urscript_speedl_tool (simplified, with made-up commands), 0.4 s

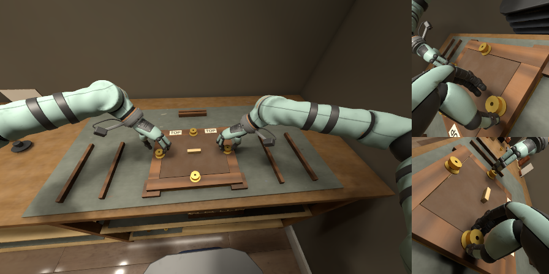R 89 409 309, 0 100 0, -99 0 11, 20, tips 12 22 104, 21 54 105, 5 55 105. L -161 386 286, -1 100 0, -98 -1 20, 41, tips 13 -12 105, 20 -66 105, 6 -65 105. Base. Camera 461, 1 75 66, 100 -2 0

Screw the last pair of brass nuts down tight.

right: speedl(in_tool([0.000, 0.000, 0.000, 0.00, 0.00, 0.00]), a=5)
right: rq_move(242)
right: set_thumb([0.000, -0.001, -0.001])
right: set_index([-0.001, 0.000, 0.000])
right: set_middle([0.000, 0.000, -0.001])
left: speedl(in_tool([0.000, 0.002, 0.017, -0.01, -0.01, -1.32]), a=5)
left: rq_move(134)
left: set_thumb([0.000, 0.000, 0.000])
left: set_index([0.000, 0.000, 0.000])
left: set_middle([0.000, 0.000, 0.000])
set_base([0.000, 0.000, 0.000])
